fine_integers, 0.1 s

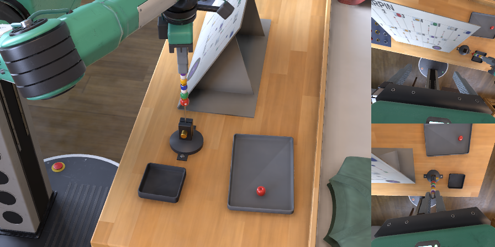R 456 -163 1087, 1 0 -100, 16 -99 0, 13. L 420 81 1219, 0 0 -100, 0 -100 0, 110. Camera 652 -1160 1901, -14 70 -70, 99 16 -3
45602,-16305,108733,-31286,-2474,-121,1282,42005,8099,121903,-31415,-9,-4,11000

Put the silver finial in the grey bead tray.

45561,-16385,108812,-29906,-9535,-157,48,41988,8067,121892,-31413,-5,-15,11000
